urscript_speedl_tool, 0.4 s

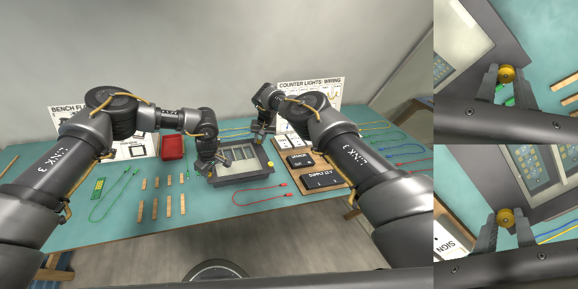R 222 597 574, 0 100 0, -99 0 11, 25. L -35 598 371, 0 100 0, -65 0 -76, 23. Base. Camera 1536, 0 74 67, 100 0 0

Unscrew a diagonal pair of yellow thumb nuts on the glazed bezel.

speedl(in_tool([0.000, 0.000, 0.000, 0.00, 0.00, -2.22]), a=5) # right
rq_move(211) # right
speedl(in_tool([0.000, 0.001, 0.000, 0.01, 0.00, -2.23]), a=5) # left
rq_move(211) # left
set_base([0.000, 0.000, 0.000])
